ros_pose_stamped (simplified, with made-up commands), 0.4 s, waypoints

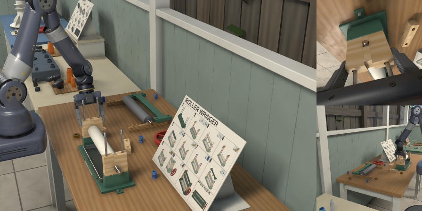R 366 -36 127, -1 -45 -89, 100 -1 0, 86. Base. Camera -2 -1599 898, 36 84 -41, 92 -40 -1
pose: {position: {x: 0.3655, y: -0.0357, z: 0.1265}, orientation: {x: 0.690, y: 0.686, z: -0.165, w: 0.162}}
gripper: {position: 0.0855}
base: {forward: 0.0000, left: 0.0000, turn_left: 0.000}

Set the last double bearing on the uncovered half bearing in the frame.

pose: {position: {x: 0.3649, y: -0.0353, z: 0.1264}, orientation: {x: 0.690, y: 0.686, z: -0.166, w: 0.160}}
gripper: {position: 0.0983}
base: {forward: 0.0001, left: -0.0001, turn_left: 0.000}
